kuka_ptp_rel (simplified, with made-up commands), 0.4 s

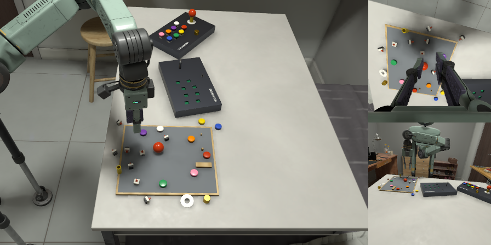R joints -41 111 77 111 65 94 99, 629 -142 126, -1 0 -100, -13 99 0, 26. Torso joints 574. Camera 649 -707 789, 13 64 -76, 99 -11 7

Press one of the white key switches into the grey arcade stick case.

PTP_REL {A1 3.48, A2 0.07, A3 3.65, A4 -1.81, A5 1.52, A6 -2.48, A7 -1.52}
GRIP(26.0)
